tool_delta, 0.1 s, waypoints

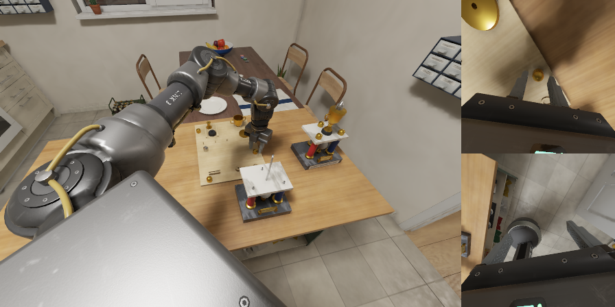R 578 371 53, 0 100 0, 76 0 -65, 110. L 118 596 573, 0 100 0, 83 0 -56, 40. Base. Head 41 48. Camera 636, 0 74 67, 100 0 0

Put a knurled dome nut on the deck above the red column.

R500500500 L500500517500500502500 B500500500 E498500
